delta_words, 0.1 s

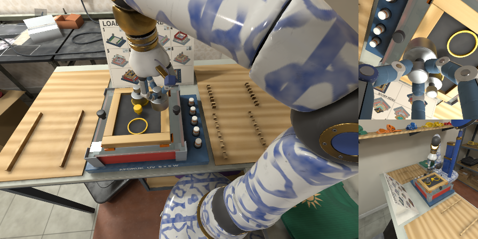R -61 306 333, 6 99 13, -100 7 -7, 20, tips 0 -16 144, 14 9 146, -17 10 146. Base. Head -5 53. Camera 550, 0 80 60, 100 0 0

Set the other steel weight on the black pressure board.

R left 40 up 11 near 22 tipnear 1 open 24t500537470i454475447m546473445 B500500500 E499500
